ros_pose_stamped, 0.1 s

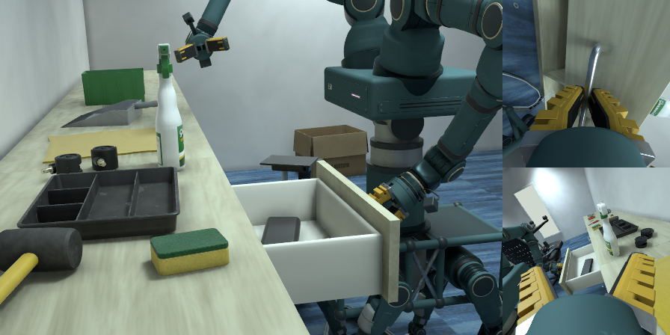R 538 -112 399, 6 100 -7, 97 -7 -21, 87. L 247 372 61, 83 2 -55, 55 0 83, 6. Camera 687 1496 485, -16 -96 -25, -98 17 -4
right_pose: {position: {x: 0.5380, y: -0.1115, z: 0.3987}, orientation: {x: -0.582, y: -0.443, z: -0.443, w: 0.518}}
right_gripper: {position: 0.0870}
left_pose: {position: {x: 0.2472, y: 0.3722, z: 0.0613}, orientation: {x: 0.620, y: 0.626, z: 0.341, w: 0.329}}
left_gripper: {position: 0.0064}

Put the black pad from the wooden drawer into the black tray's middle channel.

right_pose: {position: {x: 0.5376, y: -0.1114, z: 0.3989}, orientation: {x: -0.582, y: -0.443, z: -0.444, w: 0.518}}
left_pose: {position: {x: 0.1948, y: 0.3729, z: 0.0603}, orientation: {x: 0.620, y: 0.628, z: 0.340, w: 0.325}}
left_gripper: {position: 0.0003}
